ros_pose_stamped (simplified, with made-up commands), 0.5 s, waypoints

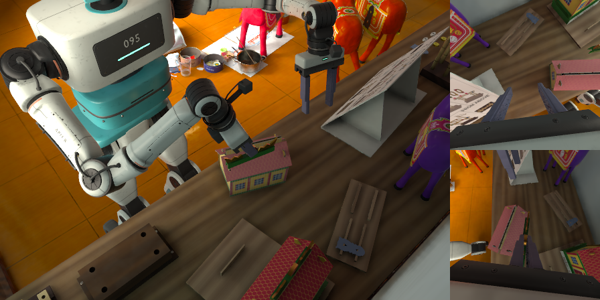R 495 72 220, 16 44 -89, 94 -33 1, 7. L 515 348 203, 25 -10 -96, -38 -93 0, 70. Base. Camera 865 -404 951, -44 45 -77, 72 70 0
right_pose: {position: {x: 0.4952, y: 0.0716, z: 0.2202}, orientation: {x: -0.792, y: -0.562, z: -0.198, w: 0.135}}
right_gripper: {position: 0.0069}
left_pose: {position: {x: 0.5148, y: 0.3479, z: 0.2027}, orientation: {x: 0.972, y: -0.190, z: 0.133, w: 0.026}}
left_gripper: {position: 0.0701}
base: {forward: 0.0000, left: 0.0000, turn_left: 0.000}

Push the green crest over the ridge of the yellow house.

right_pose: {position: {x: 0.4525, y: 0.1382, z: 0.2032}, orientation: {x: -0.834, y: -0.496, z: -0.209, w: 0.123}}
right_gripper: {position: 0.0001}
left_pose: {position: {x: 0.5149, y: 0.3479, z: 0.2029}, orientation: {x: 0.972, y: -0.190, z: 0.134, w: 0.026}}
base: {forward: -0.0001, left: 0.0000, turn_left: 0.000}
